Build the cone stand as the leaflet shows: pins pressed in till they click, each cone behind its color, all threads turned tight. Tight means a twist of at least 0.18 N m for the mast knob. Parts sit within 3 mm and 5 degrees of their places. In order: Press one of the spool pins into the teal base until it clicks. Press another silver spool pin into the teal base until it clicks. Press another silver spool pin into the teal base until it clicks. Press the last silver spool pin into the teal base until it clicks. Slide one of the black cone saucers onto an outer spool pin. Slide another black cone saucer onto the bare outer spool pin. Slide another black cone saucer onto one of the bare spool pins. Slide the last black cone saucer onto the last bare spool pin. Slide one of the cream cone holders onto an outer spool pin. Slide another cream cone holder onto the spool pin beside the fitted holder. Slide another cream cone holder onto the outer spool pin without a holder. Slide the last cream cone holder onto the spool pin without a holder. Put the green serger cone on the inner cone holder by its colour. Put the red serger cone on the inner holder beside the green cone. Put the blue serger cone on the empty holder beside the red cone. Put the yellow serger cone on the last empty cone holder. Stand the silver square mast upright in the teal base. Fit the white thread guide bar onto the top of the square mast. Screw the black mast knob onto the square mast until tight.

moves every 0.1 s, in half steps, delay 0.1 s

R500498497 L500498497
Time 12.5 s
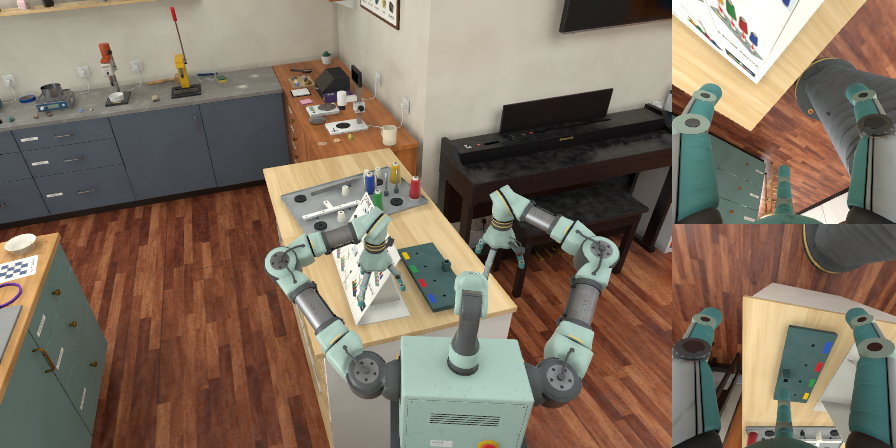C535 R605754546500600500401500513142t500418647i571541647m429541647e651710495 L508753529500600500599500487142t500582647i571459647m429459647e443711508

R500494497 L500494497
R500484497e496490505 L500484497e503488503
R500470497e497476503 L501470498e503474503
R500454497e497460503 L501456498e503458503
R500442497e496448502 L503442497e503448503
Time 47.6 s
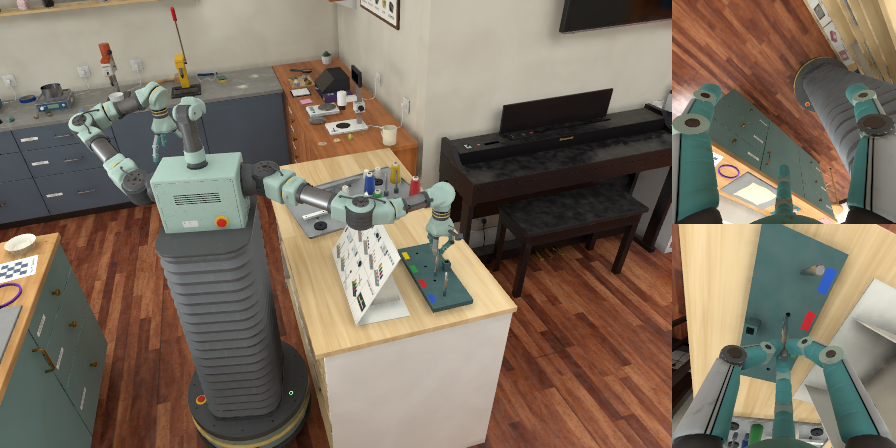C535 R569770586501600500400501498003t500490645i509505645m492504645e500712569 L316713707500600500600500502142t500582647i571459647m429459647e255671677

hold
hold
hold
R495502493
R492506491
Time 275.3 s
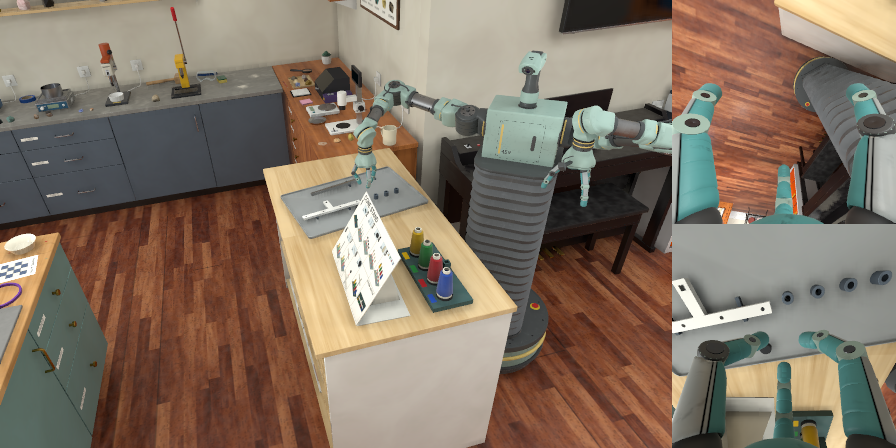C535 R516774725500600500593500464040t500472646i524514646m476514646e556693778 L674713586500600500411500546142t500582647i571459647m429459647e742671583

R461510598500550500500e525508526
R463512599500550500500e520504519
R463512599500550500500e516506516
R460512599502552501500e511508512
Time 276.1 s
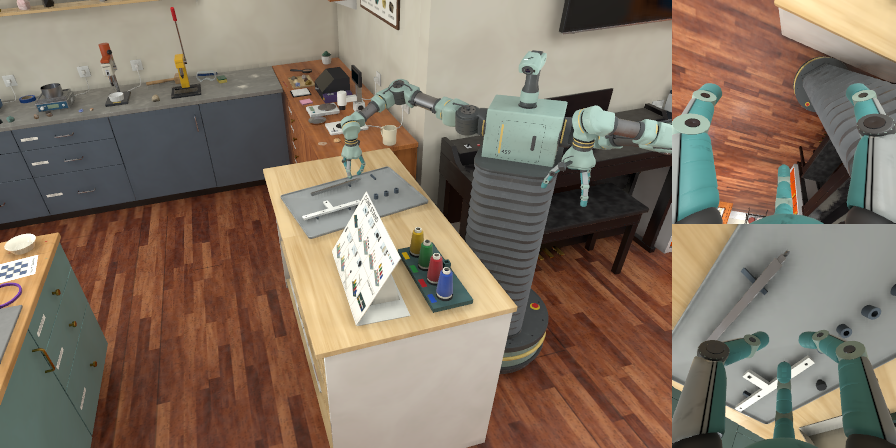C535 R502779757500600500559500419040t500472646i524514646m476514646e562695784 L674713586500600500411500546142t500582647i571459647m429459647e742671583

R468532580502540501500
R478546562502532501500
R487556538
R495554522e489534491
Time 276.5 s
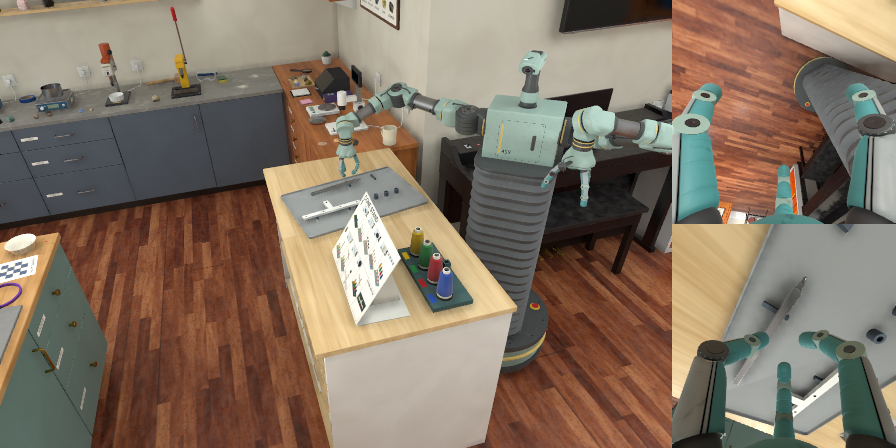C535 R497786769500600500539500408040t500472646i524514646m476514646e560699783 L674713586500600500411500546142t500582647i571459647m429459647e742671583

R498538509
hold
hold
hold
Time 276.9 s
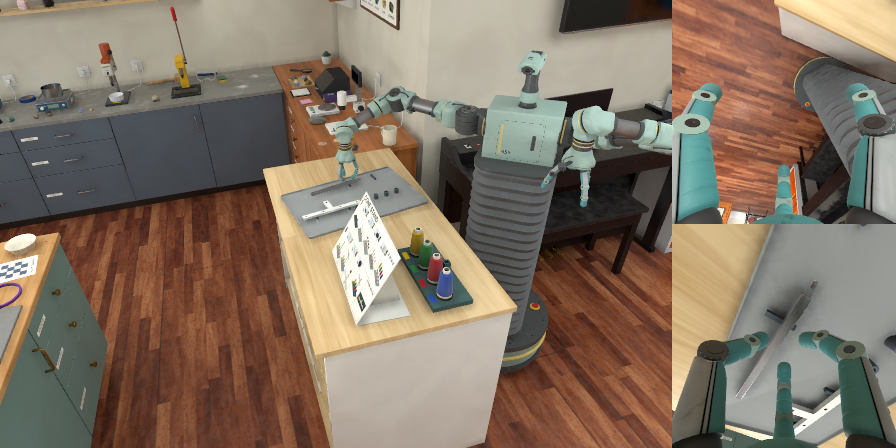C535 R496791770500600500538500408040t500472646i524514646m476514646e559702782 L674713586500600500411500546142t500582647i571459647m429459647e742671583

hold
R506516499499502502500
R507534501499504502500
R507546501
R506546499
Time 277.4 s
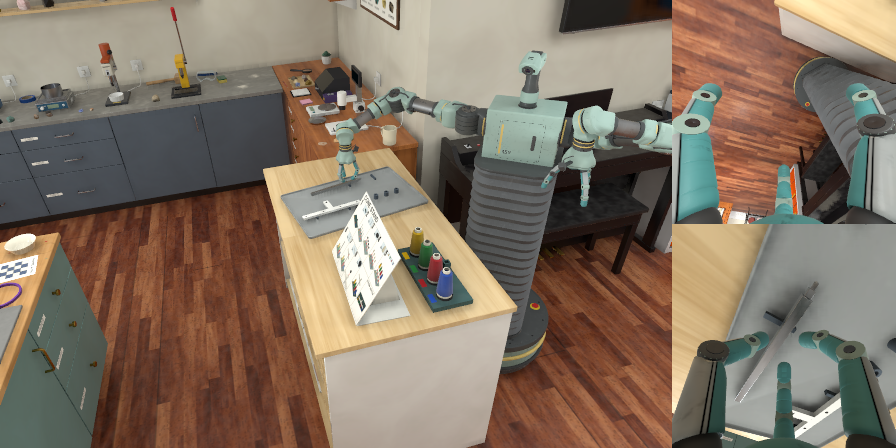C535 R497794770500600500537500407040t500472646i524514646m476514646e559703782 L674713586500600500411500546142t500582647i571459647m429459647e742671583

R504532501
hold
hold
Rt500504500i497498500m503498500
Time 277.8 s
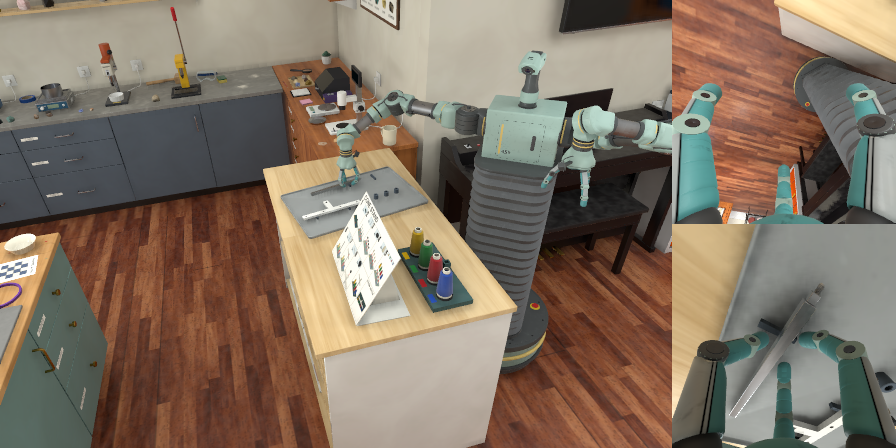C535 R497800770499600500537500407040t500472646i524514646m476514646e558706781 L674713586500600500411500546142t500582647i571459647m429459647e742671583

Rt500505500i496497500m504498500
Rt500505500m504498500
Rt500505500i496498500m504498500
Rt500505500i496498500m504497500
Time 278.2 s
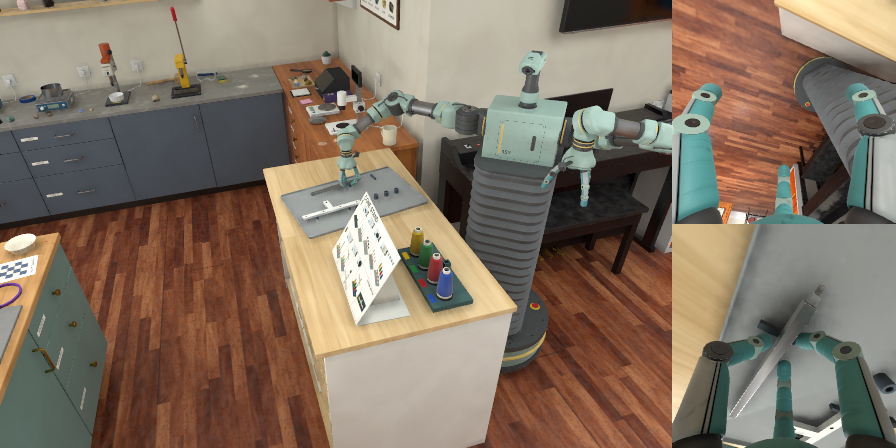C535 R497800770499600500537500407032t500477646i521512646m479512646e558706781 L674713586500600500411500546142t500582647i571459647m429459647e742671583

Rt500505500i496498500m504497500
Rt500505500i496498500m504497500
R503496500t500502500i496498500m504498500
Rt500503498i495497498m504498498
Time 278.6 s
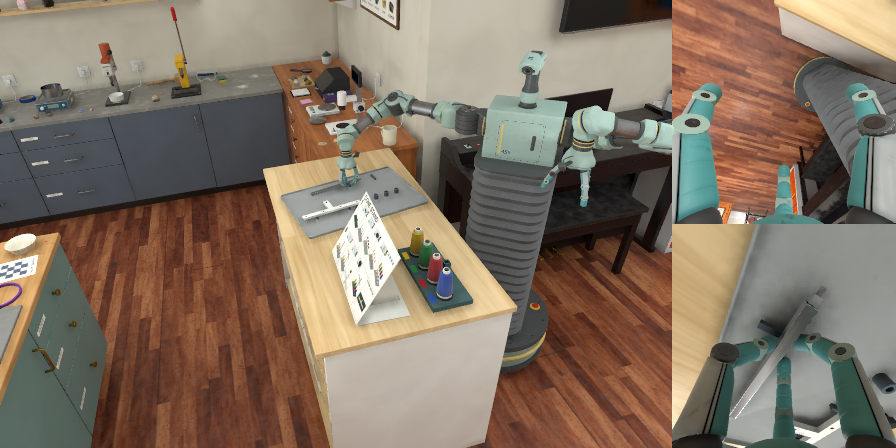C535 R497800770499600500537500407022t500482647i517510647m483510647e558706781 L674713586500600500411500546142t500582647i571459647m429459647e742671583

Rt500512494i486491491m513492492
Rt500519490i477486484m521487486
Rt500521489i474484482m520486486
Rm512486491
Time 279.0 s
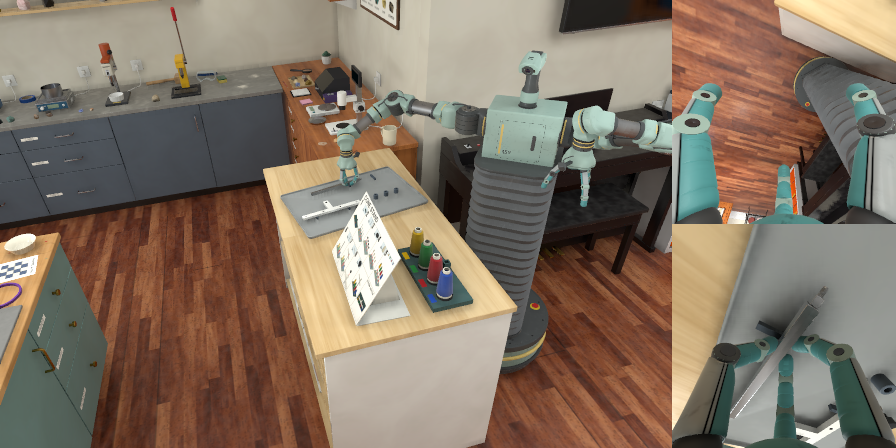C535 R497800770500600500537500407014t500484646i515509646m493508643e558706781 L674713586500600500411500546142t500582647i571459647m429459647e742671583

Ri475484482m505485494
Ri483486487m503484495
Rt500515492i490489492m496487499
Ri491489493m495487500
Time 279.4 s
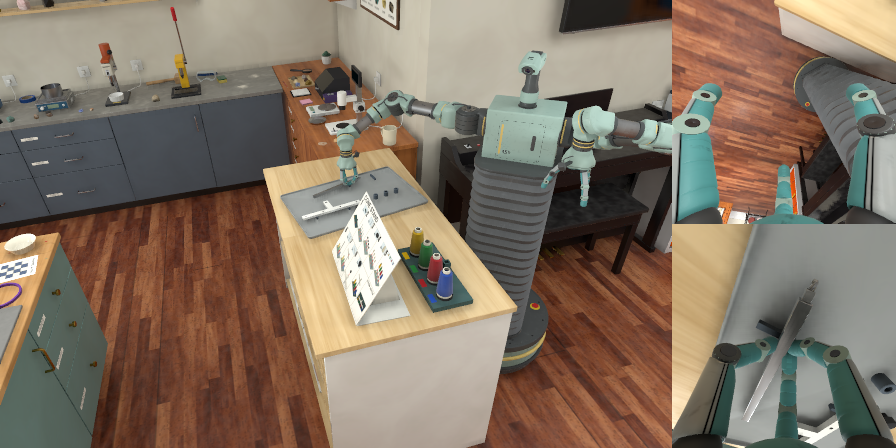C535 R497800770499600500537500407008t500484646i509507644m498509641e558706781 L674713586500600500411500546142t500582647i571459647m429459647e742671583

Rt501517491m495486500
Rt501518490i492489493
R502494501
R502480501t501519490i494488494m496487498
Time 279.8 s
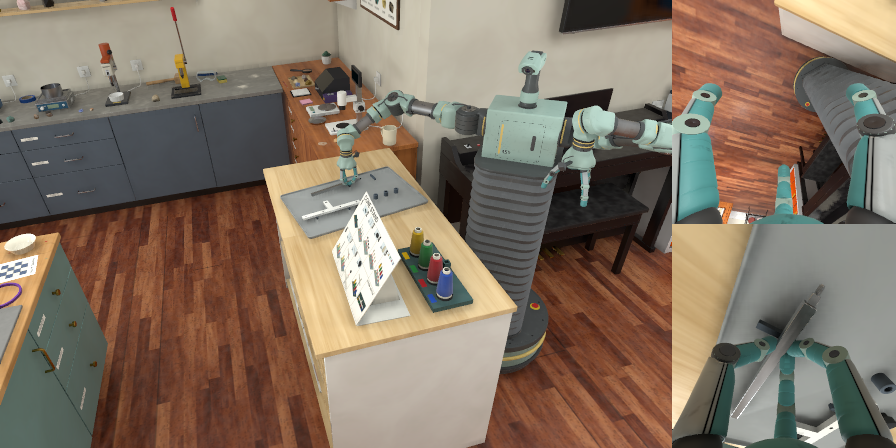C535 R497800770499600500537500407008t500483646i508507644m495507643e558706781 L674713586500600500411500546142t500582647i571459647m429459647e742671583

R503464500
R504444501
R504430501t500516492i490491492m508492493
R504422501
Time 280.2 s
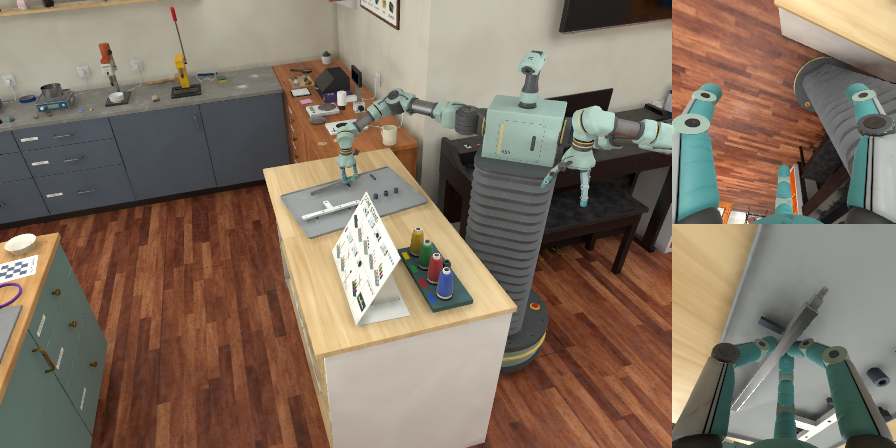C535 R497796770499600500537500407008t500483646i507507643m494507643e559704782 L674713586500600500411500546142t500582647i571459647m429459647e742671583

R503422500t500518491i489489491m512490491e514470511
R503430500t500520490i487488490m513488490e512478510
R503442500t500521489i485486488m515487488
R502462501
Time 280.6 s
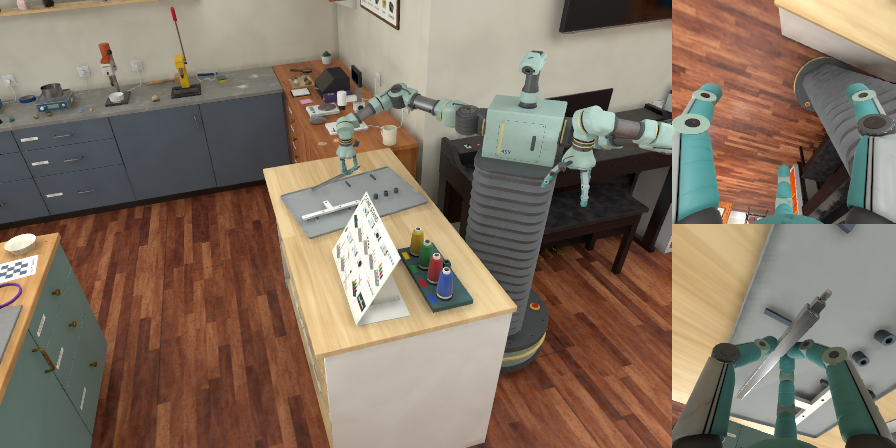C535 R497784770499600500537500407008t500483646i506508643m495508643e562698784 L674713586500600500411500546142t500582647i571459647m429459647e742671583

R503478503t500521488
hold
hold
hold
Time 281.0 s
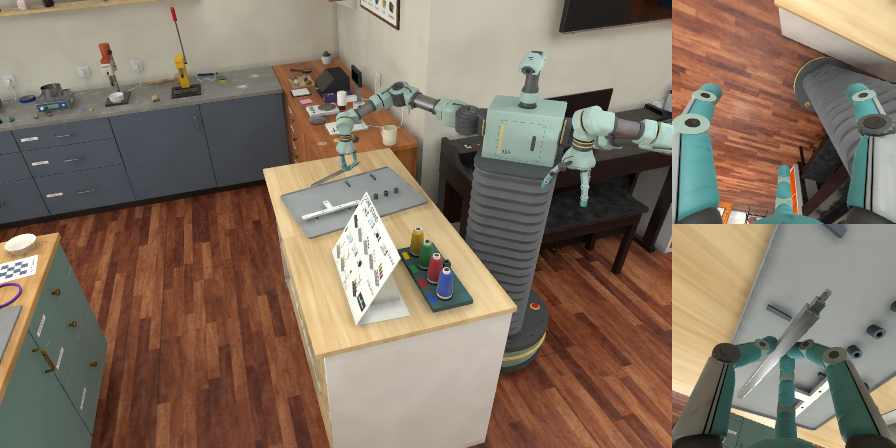C535 R497780770499600500537500407008t500483646i506508643m495508642e563697785 L674713586500600500411500546142t500582647i571459647m429459647e742671583

R510478490500498497500
R521458478496496492500
R538440457494492482500
R555434436492488472500
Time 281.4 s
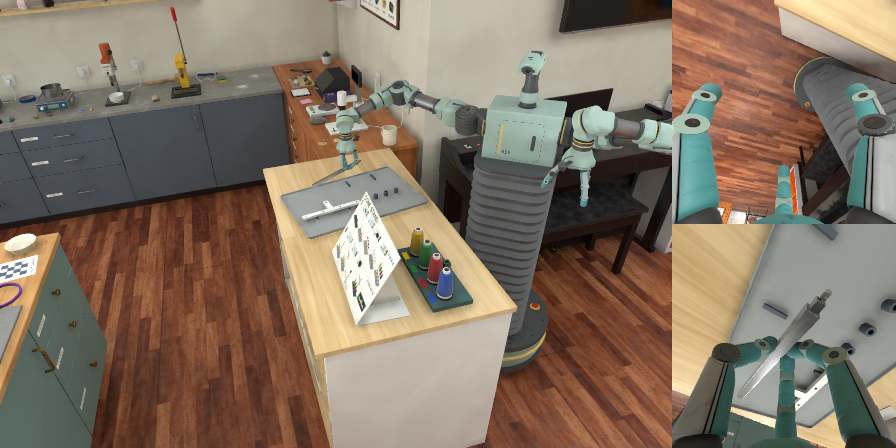C535 R499777768502600499538498407008t500483646i506508643m495508642e563695785 L674713586500600500411500546142t500582647i571459647m429459647e742671583

R569434419490486465500
R574438410488484461500
R576442405486484460500i486485488m514486487e476484475
R577446403487484459500
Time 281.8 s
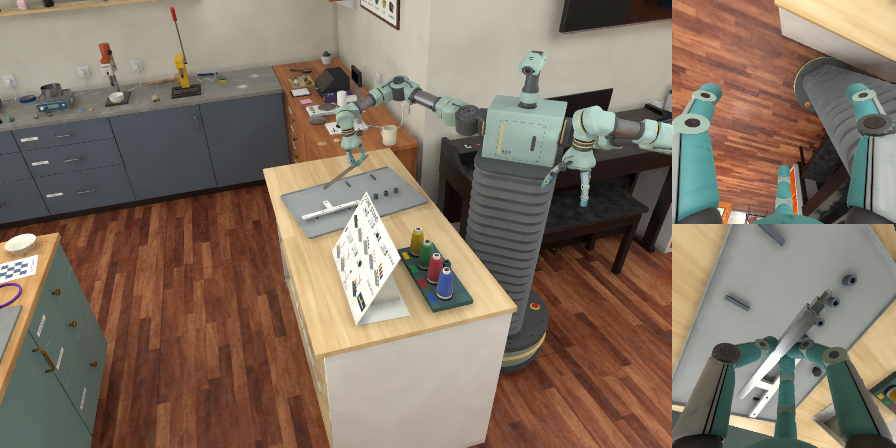C535 R509767756520598495543486411008t500483646i506508643m495508642e562689783 L674713586500600500411500546142t500582647i571459647m429459647e742671583

R579448401486486457500
R579450401486488457500
R579452401485490459500
R577452400485490459500e470514470
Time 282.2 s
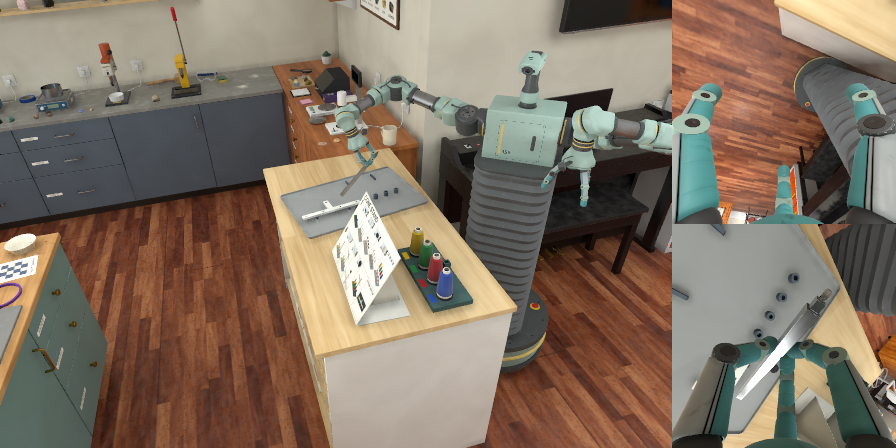C535 R522759740543590490545470416008t500483646i506508643m495508642e558688778 L674713586500600500411500546142t500582647i571459647m429459647e742671583

R577452400485492459500
R575452399485494459500
R577452397485494459500i487485489m514487488
R574454398485496459500
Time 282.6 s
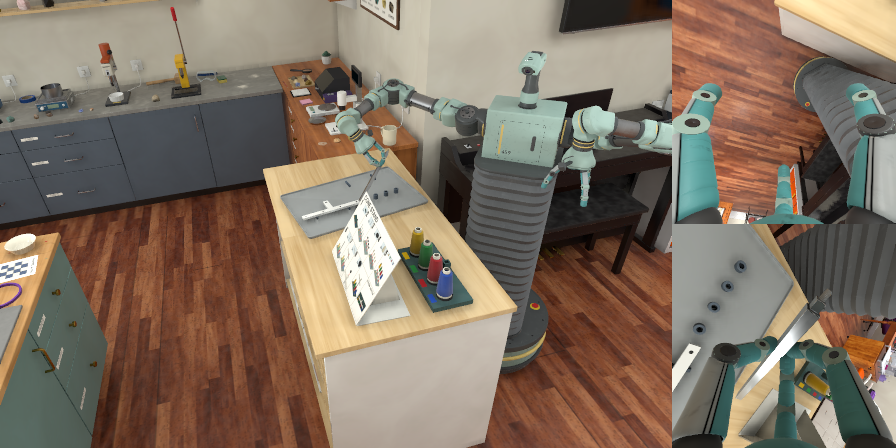C535 R534752723562577485539453421008t500483646i506508643m495508642e553690774 L674713586500600500411500546142t500582647i571459647m429459647e742672583

R575454396486498460500
R574454398486500460500
R575456396486502460500
R574456395486504460500
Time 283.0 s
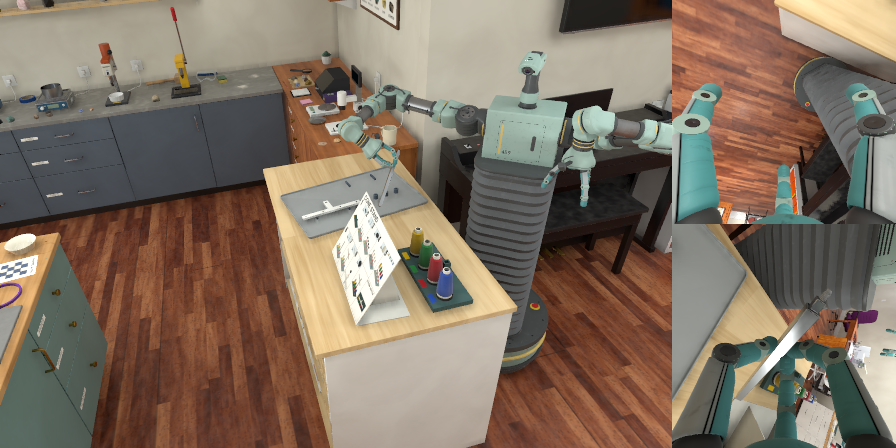C535 R546744706578560481528440425008t500483646i506508643m495508642e548694769 L674713586500600500411500546142t500582647i571459647m429459647e742672583

R574458395486508460500
R572458394488510461500
R572460394489512460500
R571462392491514461500t500522488i488484489
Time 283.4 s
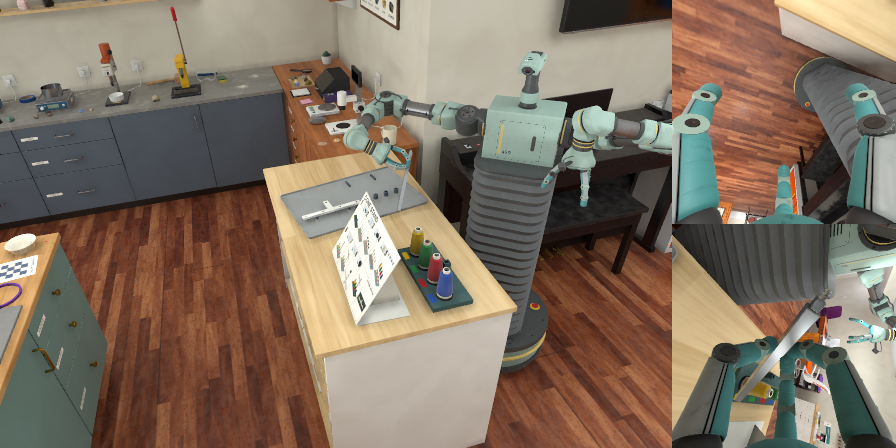C535 R558738689588541475512430429008t500483646i506508643m495508642e544698763 L674713586500600500411500546142t500582647i571459647m429459647e742671583

R572466391491518461500
R570470389492520462500
R572472388493524461500
R570476387495526462500
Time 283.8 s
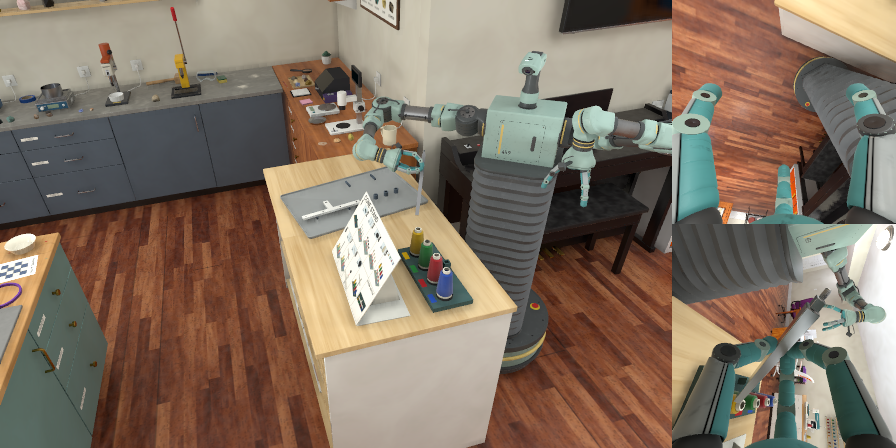C535 R569732671592520465491427433008t500483646i506508643m495508642e540703756 L674713586500600500411500546142t500582647i571459647m429459647e742671583

R568482385498528462500
R567486384501530462500
R564492384502532463500
R560498386506534464500e481536441
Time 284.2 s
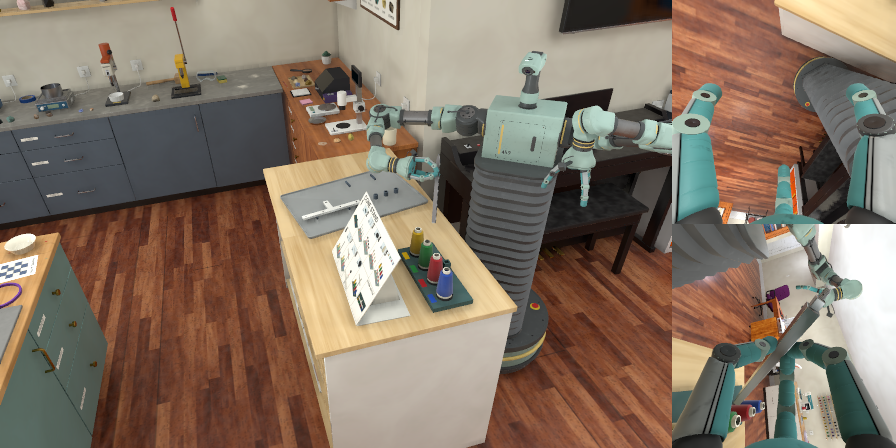C535 R579728652588500452466431437008t500483646i506508643m495508642e537708748 L674713586500600500411500546142t500582647i571459647m429459647e742671583

R555504390510536466500i489483489
R551506391513536469500
R544512396516538471500
R540516401519538471500
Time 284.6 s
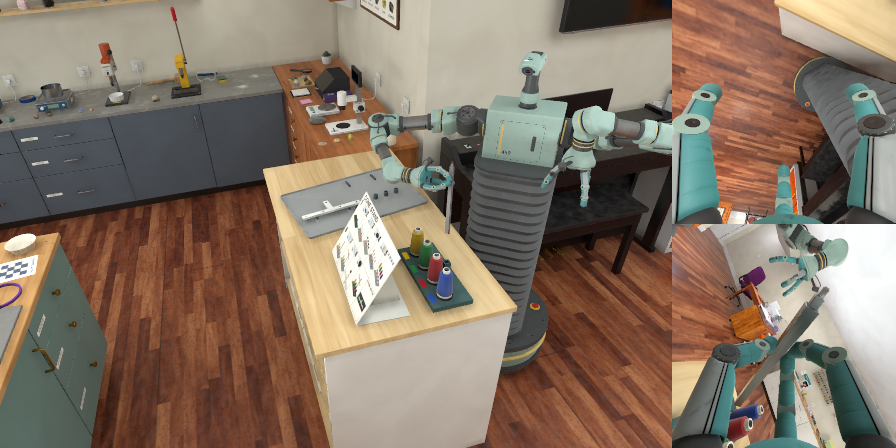C535 R587728633576487437442442442008t500483646i507508643m495507642e534714739 L674713586500600500411500546142t500582647i571459647m429459647e742671583

R532518407522536474500
R524520414523534475500
R515522419526534478500t500521488i484487487
R509522427529534480500
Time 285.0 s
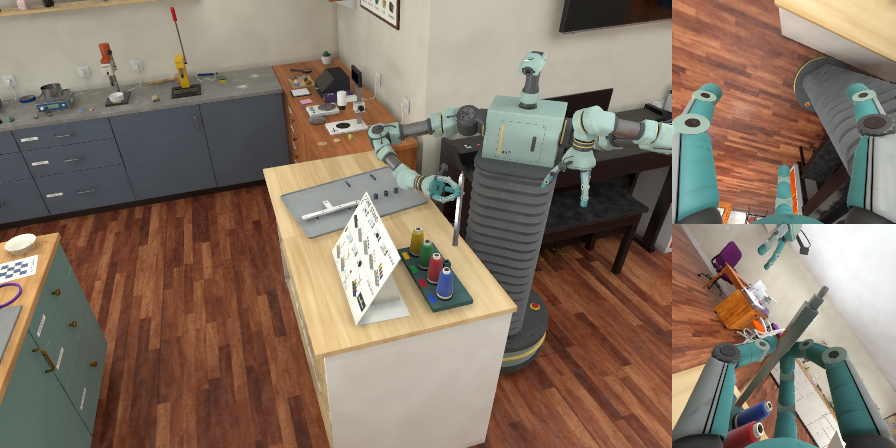C535 R591731617561484422424459449008t500483646i507508643m495508642e534722729 L674713586500600500411500546142t500582647i571459647m429459647e742671583

R502522437531530481500
R498518449531526484500
R487518459533524485500t500521489
R478516464536526485500
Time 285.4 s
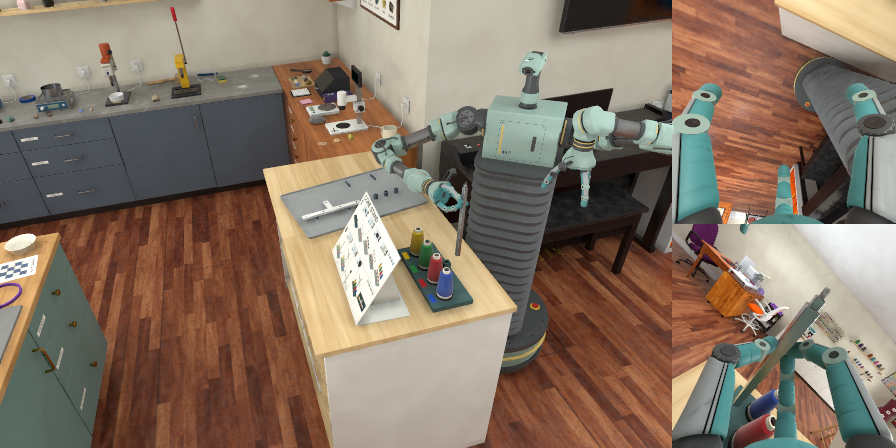C535 R591734606546493412413475457008t500484646i506508643m495508642e537737724 L674713586500600500411500546142t500582647i571459647m429459647e742671583

R464514468538528485500
R456512472538528485500
R453512479537526486500
R455516486535522490500
